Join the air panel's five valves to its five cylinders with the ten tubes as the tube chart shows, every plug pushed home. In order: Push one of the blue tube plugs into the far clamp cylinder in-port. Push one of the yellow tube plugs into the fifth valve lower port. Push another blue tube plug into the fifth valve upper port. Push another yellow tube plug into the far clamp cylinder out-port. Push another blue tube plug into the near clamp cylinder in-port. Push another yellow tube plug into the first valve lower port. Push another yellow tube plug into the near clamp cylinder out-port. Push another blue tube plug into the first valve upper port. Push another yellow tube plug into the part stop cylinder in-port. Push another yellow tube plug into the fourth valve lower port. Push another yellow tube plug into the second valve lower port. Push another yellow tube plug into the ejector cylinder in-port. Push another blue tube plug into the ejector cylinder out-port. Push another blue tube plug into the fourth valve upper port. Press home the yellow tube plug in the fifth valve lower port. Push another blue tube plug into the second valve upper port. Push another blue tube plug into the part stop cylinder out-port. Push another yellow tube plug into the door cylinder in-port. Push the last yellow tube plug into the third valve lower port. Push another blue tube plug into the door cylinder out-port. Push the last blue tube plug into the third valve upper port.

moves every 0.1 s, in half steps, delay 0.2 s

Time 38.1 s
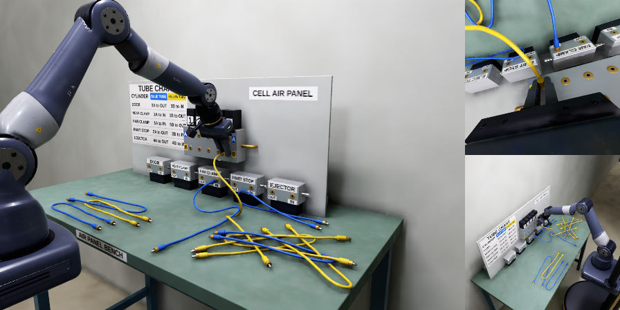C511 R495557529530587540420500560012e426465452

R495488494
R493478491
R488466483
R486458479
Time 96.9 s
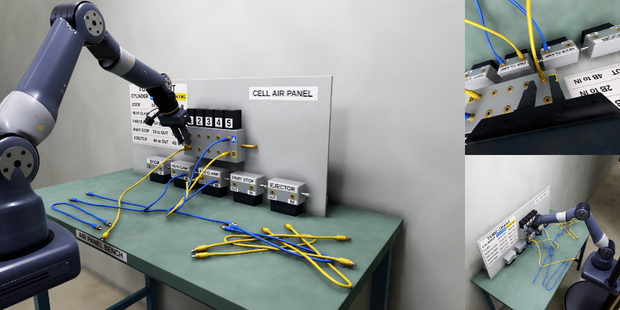C511 R457549554530587539420500560028e408464460

hold
hold
hold
hold
R497492494
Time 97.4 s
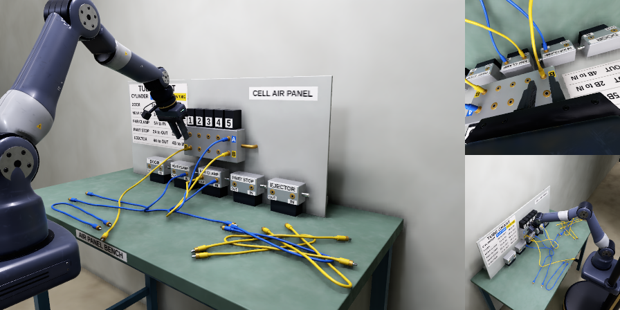C511 R456545553530587539420500560028e407462458

R495482488
R490468481502502500500
R485458473502506500500
R482456460500518500500
R478464448498530500500
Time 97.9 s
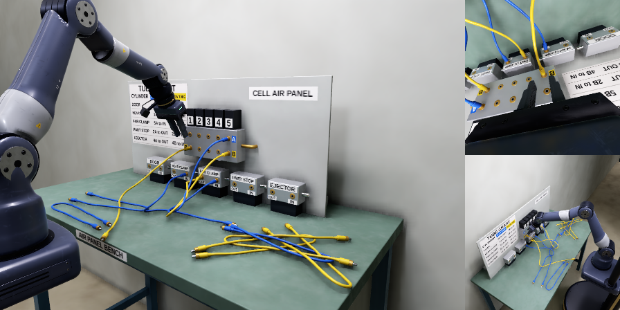C511 R455542551530587539421500561028e406460455

R477482438498542500500
R476498428500552500500
R476512422500558500500
R473520420498560502500
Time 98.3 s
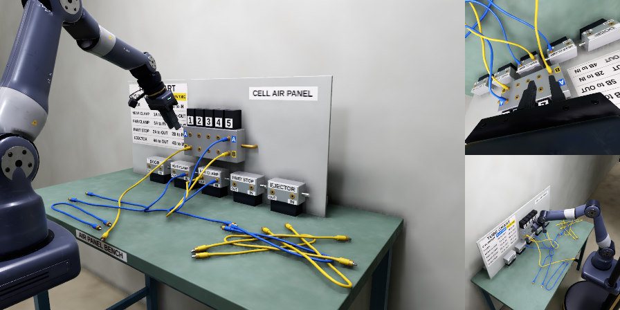C511 R450535541537587532435500576028e400454448

R474526422498562502500
R474528422500562500500
R472530423500560500500
R469532421498562502500
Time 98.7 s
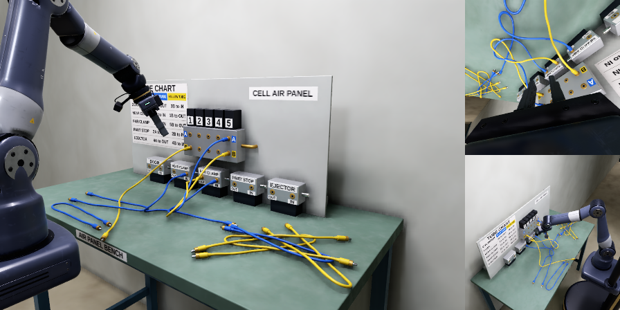C511 R444539524546588513474500597028e396451443

R469534421498562502500
R470536423500560502500
R467536421500560502500
R468536423500560500500
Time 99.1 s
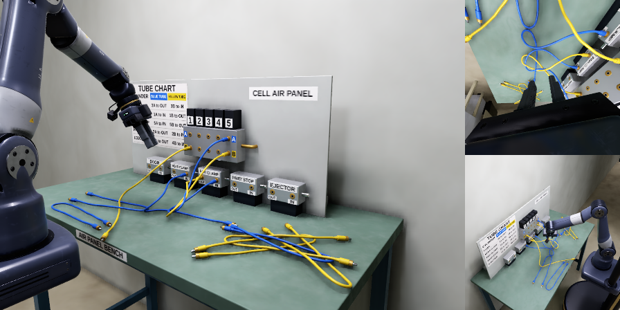C511 R437547507546588491519500598028e394451442

R466540423500562500500
R466542423500562502500
R466544423500560502500
R466546423500556502500
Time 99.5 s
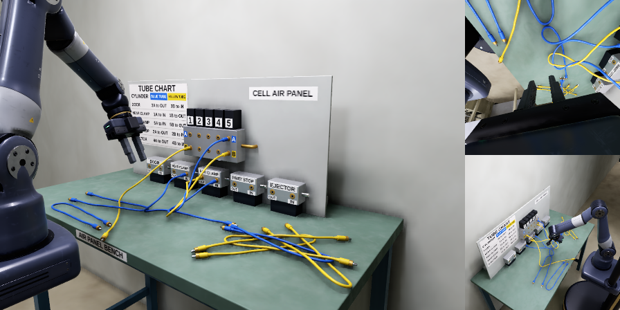C511 R430555491537589472561499580028e393451442

R464550423500550500500
R461558422500542500500
R464570423500530502500
R470576431500518502500
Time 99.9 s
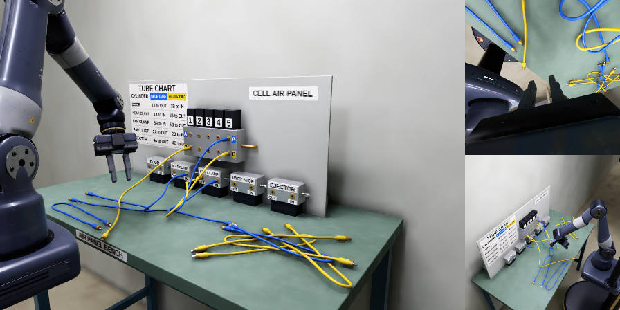C511 R422566475522589460588500548028e395451443

R478574446500508500500
R486562467
R492546483
R497528492
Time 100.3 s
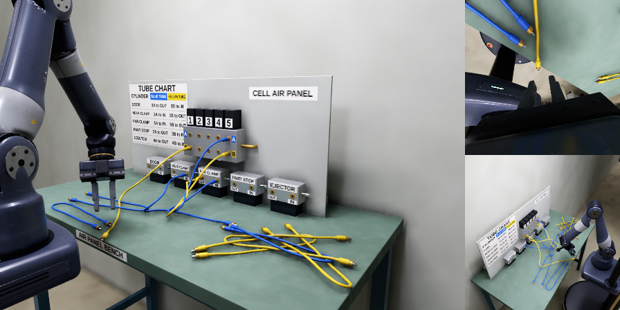C511 R415582460515589457594500533028e396454449

R500512498
hold
hold
hold
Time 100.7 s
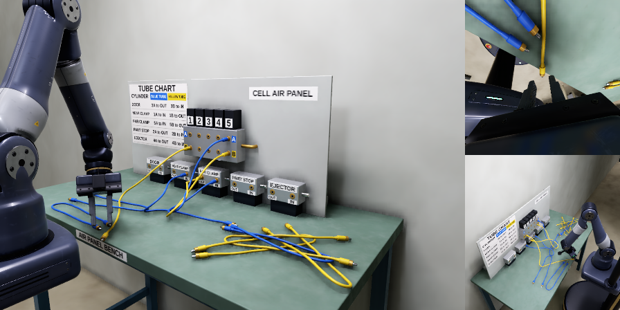C511 R414589458515589457594500533028e398457455

hold
R502500500
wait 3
R504510498500502500505
R506522495
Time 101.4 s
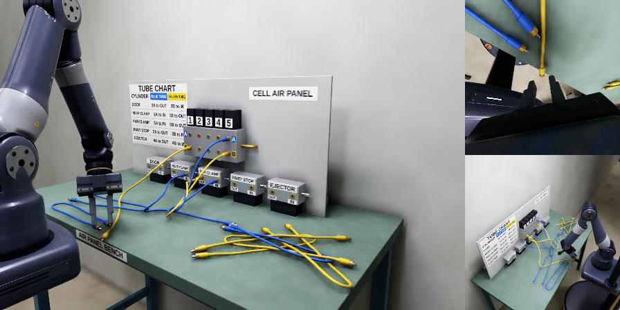C511 R414589458515589457594500533028e398458455

R506532495500502500500
R506536497
R504532498
R502522498
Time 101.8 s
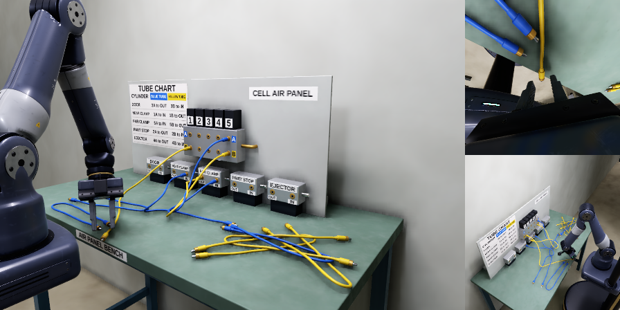C511 R415593458515589457595500532033e400460459

R500510498
hold
hold
R500506498500500502467
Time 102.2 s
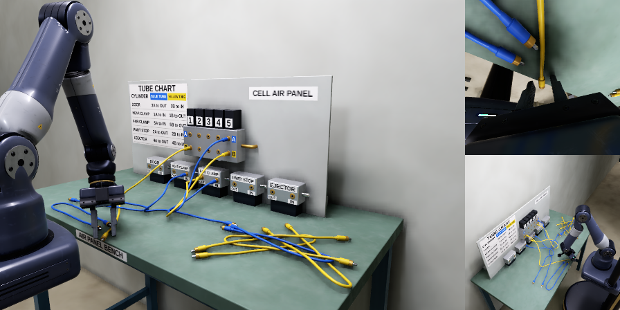C511 R416598458515589457595500532033e401464463

hold
hold
hold
hold
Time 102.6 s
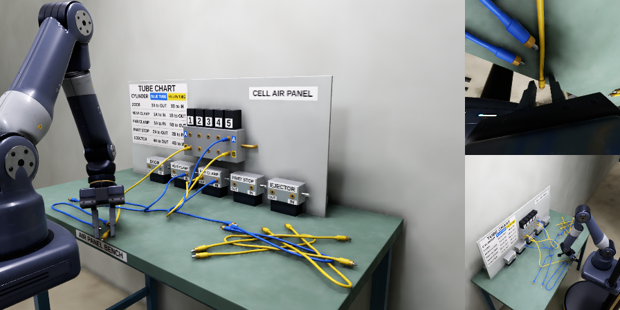C511 R416598458515589457595500532024e401464463

hold
hold
hold
R498496496
R498482496
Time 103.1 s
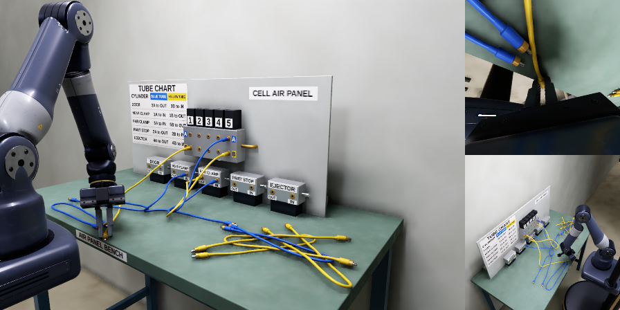C511 R416598458515589457595500532012e401464463

R500454498
R502432500
R502416498
R500406498
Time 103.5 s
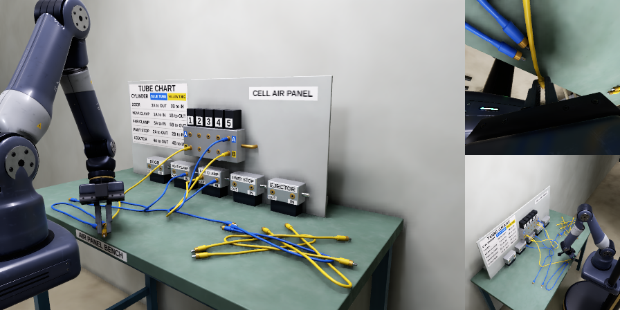C511 R416593458514589457595500532012e400460458

R503402506500496500500
R506404515500488500500
R507408531498476500500
R511412549498462500500
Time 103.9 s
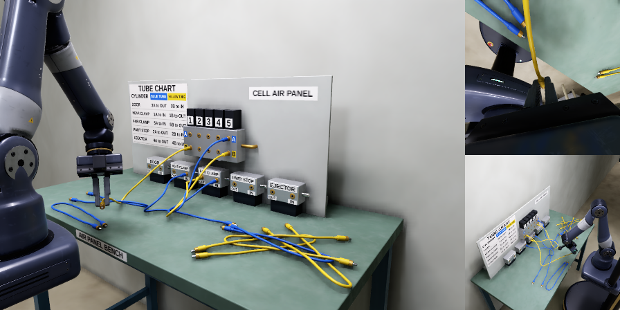C511 R416573459515589458594500533012e394450439

R515428567500452500500
R518444576500446500500
R519460582500440498500
R519472584500438500500
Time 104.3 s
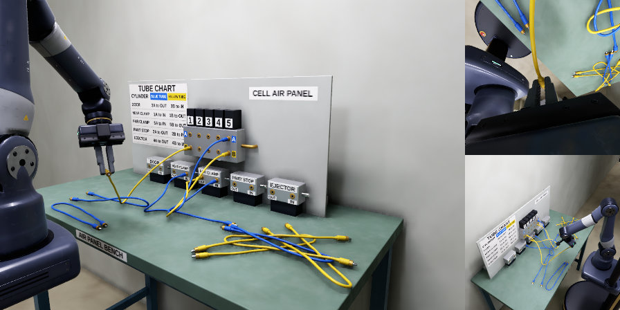C511 R418555468525589463583500556012e390446428

R517482585500440500500
R515488587502440500500
R515492583502442500500
R515494585502440500500
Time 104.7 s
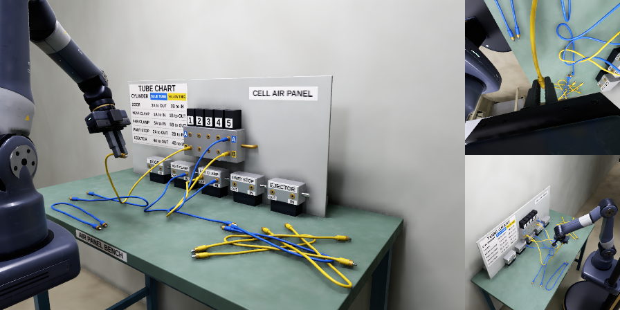C511 R422548487539589477550501587012e389447432

R513500585502440500500
R511502585502438502500
R511506583500440502500
R511508585500440500500
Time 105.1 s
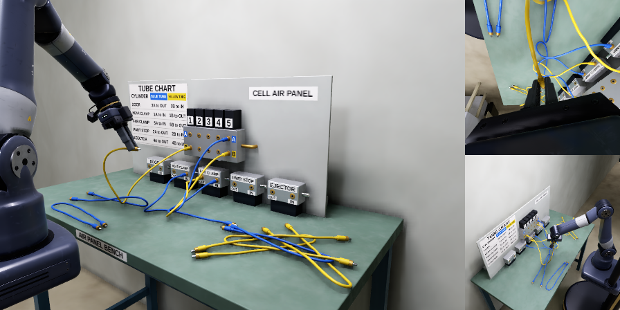C511 R425547506546589497507500600012e389449437

R511512583502440500500
R509516584502440502500
R509520584502442502500
R509526586502444500500
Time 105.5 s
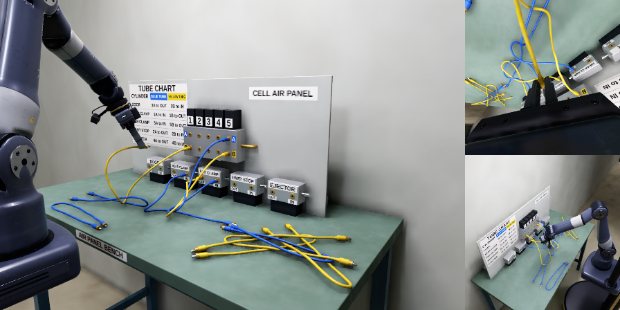C511 R427549524542589516463501593012e391451444

R509538586502452500500
R509552586502464502500
R513566581500478502500
R514576573500488500500
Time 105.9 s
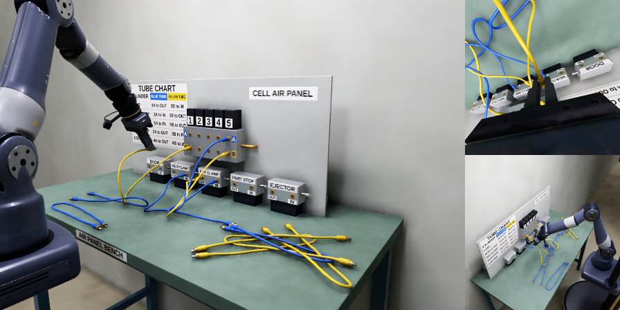C511 R429555543532589532429500570012e395457454

R516578559
R517572546
R517558530
R516544520
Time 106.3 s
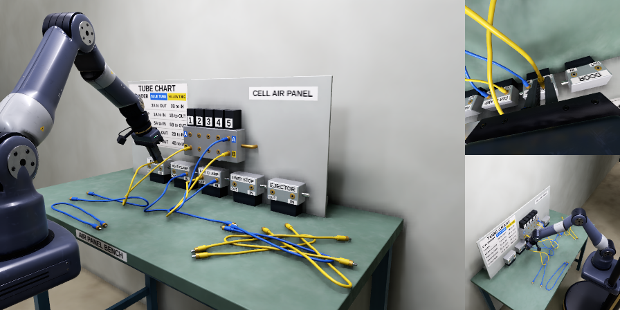C511 R432570560528589535421501562012e400470471

R513530513
R509518507
R504506502
hold
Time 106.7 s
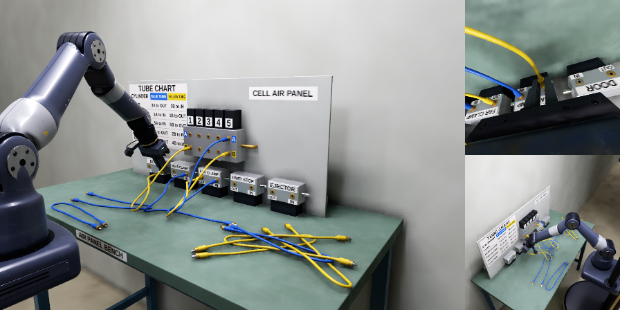C511 R435581566528589535422500562012e402478478

R502498496
hold
hold
hold
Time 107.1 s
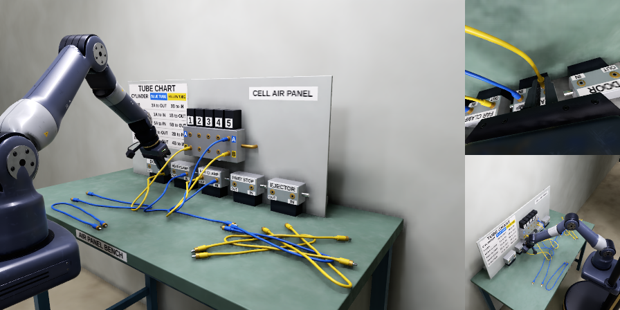C511 R436582566528589536422500562012e403479479

R500498496
hold
R500496496
hold
hold
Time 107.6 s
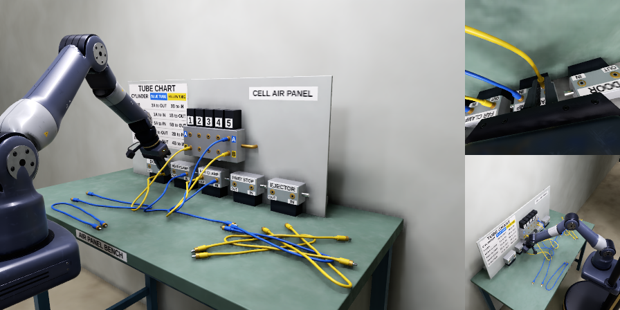C511 R436582566528589535422500562012e403479479

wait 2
R502498502502498500500
R507498505
R509500509502498500500
R511500513502496500500
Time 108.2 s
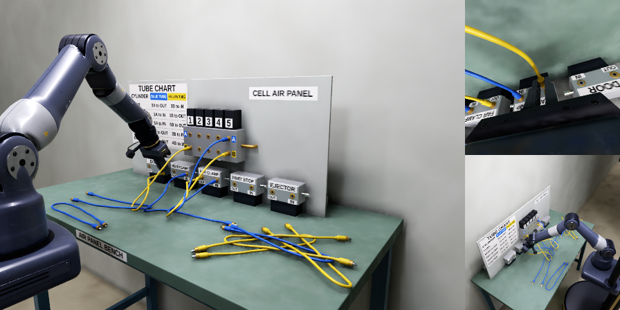C511 R436582566528589536421500562012e403479479

R512498515
R511496513502500500500
R511496511
R513498513
